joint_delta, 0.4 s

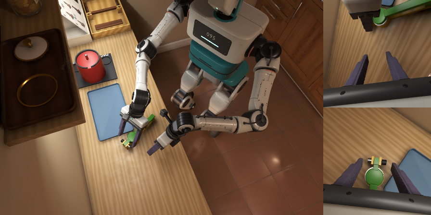R joints 71 0 -61 53 -142 77 43, 696 -16 850, 49 4 -87, 5 -100 -2, 80. L joints 72 29 -61 78 65 -77 133, 650 123 892, 41 -26 -88, -91 -7 -40, 50. Torso joints 298. Base. Camera 857 370 1875, -34 -33 -88, -69 72 0

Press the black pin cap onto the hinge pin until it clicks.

R500498493496496494489500 B500500500
